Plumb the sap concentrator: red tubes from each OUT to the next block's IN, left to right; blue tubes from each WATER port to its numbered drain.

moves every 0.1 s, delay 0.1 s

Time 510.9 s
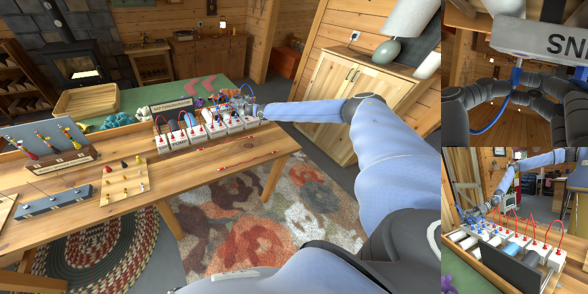C545 R534652520479524595404513475002t500485658i515515661m485504659e625582372 E484546

R501508502
R501507501
hold
hold
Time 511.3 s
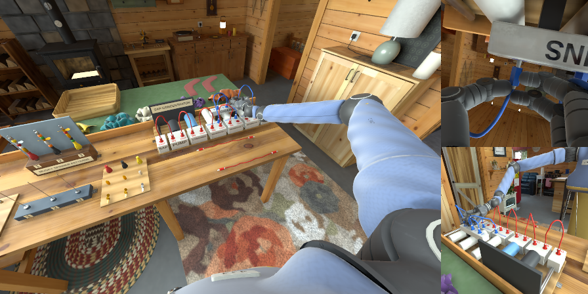C545 R534654521479524595404513476002t500485658i515515661m485504659e624584373 E484546

R501507500
R500509500
R500512500499500501500
R500514501499500503500
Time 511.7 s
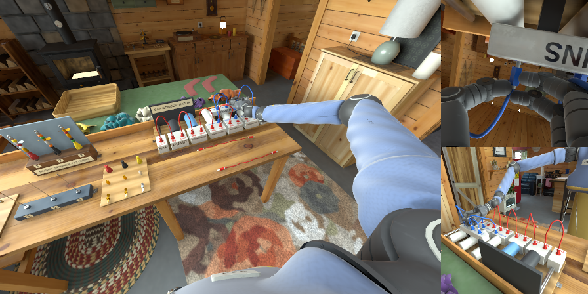C545 R534655521479524595404513476002t500485658i515515661m485504659e624584373 E484546

R500514501499500503500m500483489
R500516500499501503500
R500518500499501503500
R500519501
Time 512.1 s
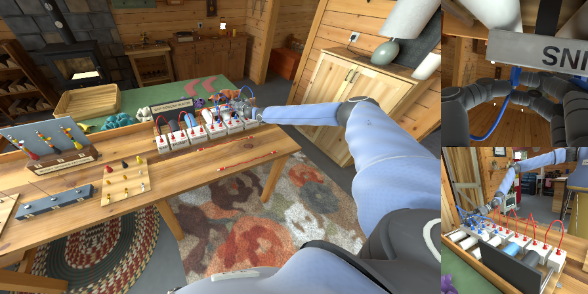C545 R535656522479524595403509477002t500485658i515514661m485504659e623586374 E484546

R500517501499500501500
hold
R499517501
hold
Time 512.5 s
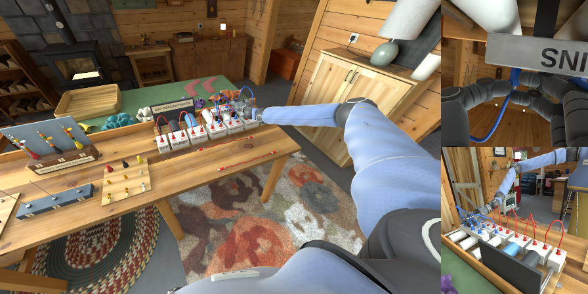C545 R535657523480524595403507477002t500485658i515514661m485504659e623587376 E484546

R499516501
R500509501
R501502501
R501500501
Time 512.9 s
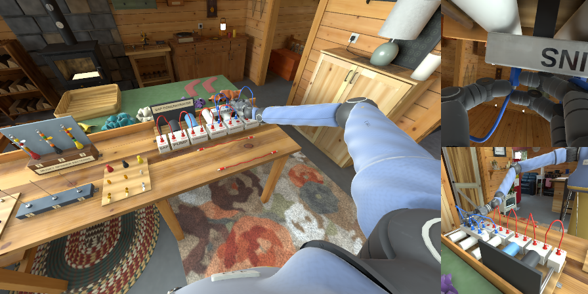C545 R535656523479525595403507477001t500485658i515514661m485504659e623587375 E484546

R501500501
R501500501501500501500
hold
hold
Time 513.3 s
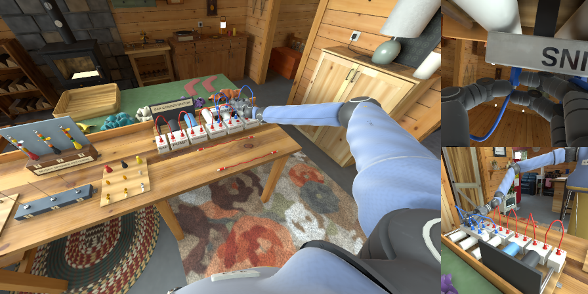C545 R534656521479525595403507477001t500485658i515514661m485504659e624586372 E484546

hold
R501500500i500480488m500484490
Rt500514491i500486491m500492494
R501500500t500501498i500499496m500507499
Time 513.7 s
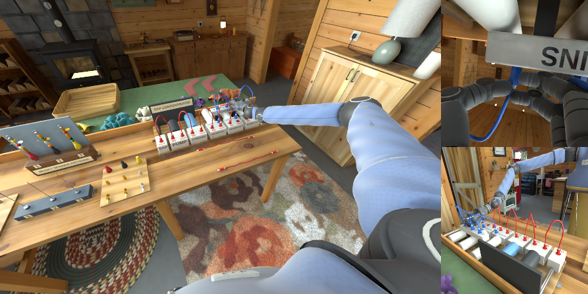C545 R534656520479524595403507477001t500485658i515514661m485504659e624586371 E484546

Rt500492502i500507499m500517501
R501499497t500490502i500508499m500518501e506491499
R502499494t500490502i500508500m500515501
R503500488t500496500i500506500m500506500
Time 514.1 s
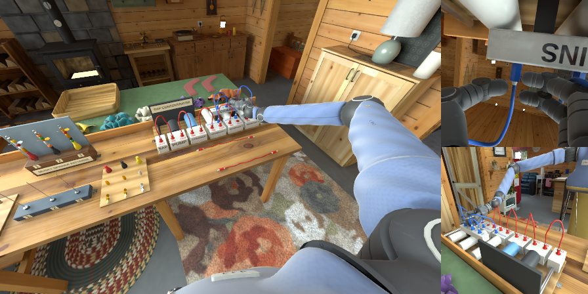C545 R534654519479524595403507477020t500478659i515521660m485520660e625585371 E484546

R504498483500501500500i500504500m500501500
R506498475500502500500t500501499
R507498469500502500500m500499500e524491486
R508499465m500499500e526488485
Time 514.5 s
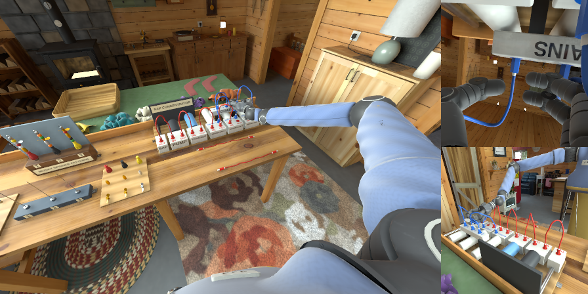C545 R536652510481524595402507479026t500476659i515525660m485523660e631583368 E484546

R509499463500501500500i500499500e527489483
R509499460e528491481
R509499458499499500500t500495500i500504500m500505500e529491479
R510502460494498499500t500490500i500511499m500510500e530485479
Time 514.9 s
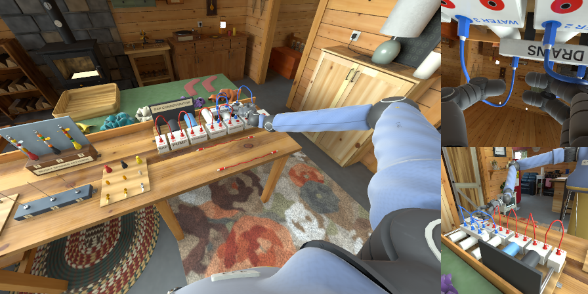C545 R540650493483524595402507481025t500476658i515524660m485523660e641581362 E484546

R512504464489498497500i500512499e529480479
R511506473485497495500i500507500e523469485
R511509481481497494500i500501501e515464492
R511511486479497493500i500498501e509470496
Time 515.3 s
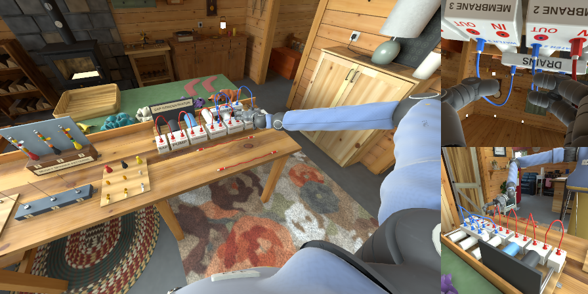C545 R543651478481540590403508476045t500466658i515535659m485532660e651573355 E484546

R513511487477497493500e504474499
R514512488475496493500i500498500e497474504
R514511490474497492500
R514514488471496490500
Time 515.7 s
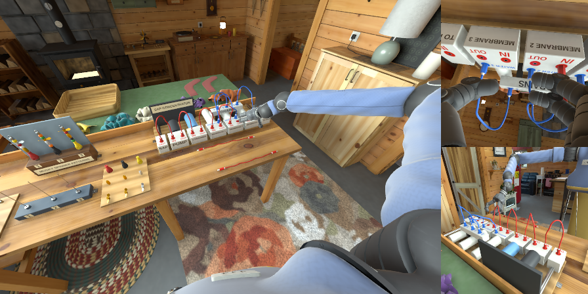C545 R548657471482567572406508468044t500466658i515533660m485533660e653564355 E484546

R515516485467496489500
R516516484464496488500
R516518484464496488500
R513517487469497490500
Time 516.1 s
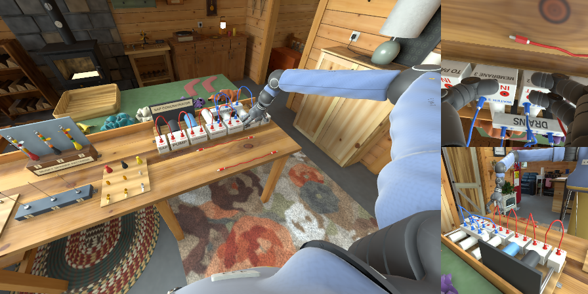C545 R554664463489594533409505458044t500466658i515533660m485533660e642557364 E484546

R510516490475498492500
R506514494484499494500
R503511498492500496500e479485512
R501506500496500498500
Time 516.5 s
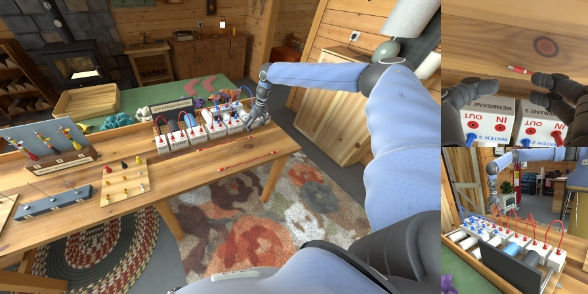C545 R558670457497600504411500454044t500466658i515533660m485533660e626556374 E484546

hold
hold
hold
R499512505
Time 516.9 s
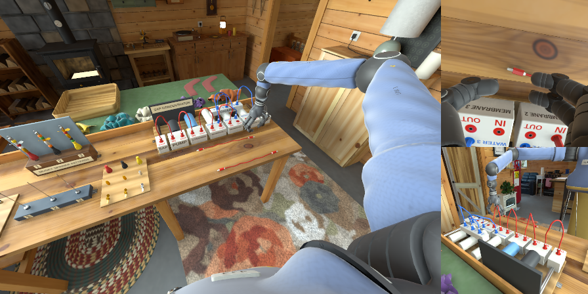C545 R558670456499600502411500454044t500466658i515533660m485533660e623553376 E484546

R498521508
R497530509
R497535509
R498536506
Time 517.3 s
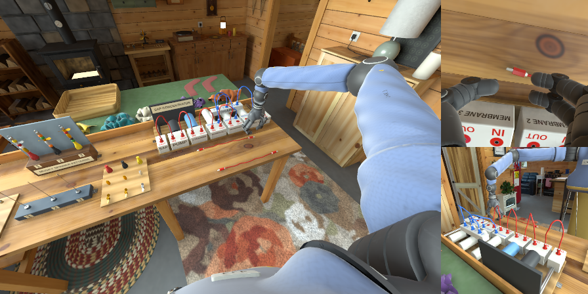C545 R557679459499600501411499454044t500466658i515533660m485533660e619557378 E484546

R499531502
R500523500e501503499
R501516498
R503509494
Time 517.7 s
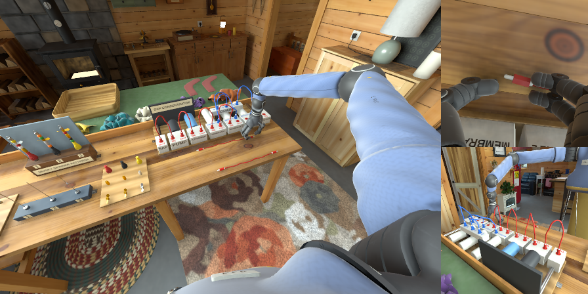C545 R556690459499600501411500454044t500466658i515533660m485533660e615563379 E484546

R505505490
R505500490
R504495492
R503489497500498499500
